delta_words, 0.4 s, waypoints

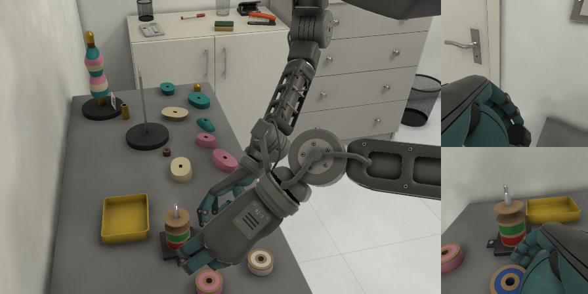R 12 677 636, -1 76 -65, -100 0 1, 69, tips 15 5 124, 24 89 125, 6 88 125, -10 40 66. L -36 464 397, -50 81 32, 54 1 84, 24, tips 15 -26 124, 24 -65 125, 7 -67 125, -11 -43 56. Base. Camera 702, 0 58 81, 100 0 0

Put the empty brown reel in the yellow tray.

R left 16 up 98 near 4 tipaway 8 ccw 1 open 1t500500500i500500500m500501500r500500500 L right 0 close 15t502472490i498514496m499514495r500500500 B500500500
